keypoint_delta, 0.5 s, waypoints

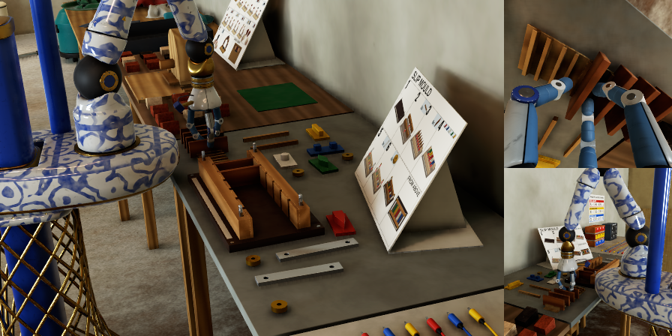R -169 729 2059, -1 100 0, -27 0 96, 26, tips 0 -32 147, 13 8 147, -14 7 147. Base. Camera 1638, -2 37 93, 100 7 0

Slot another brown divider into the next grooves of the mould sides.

R500505498499500506501499497t500502501i500500500m500500500 B500500500
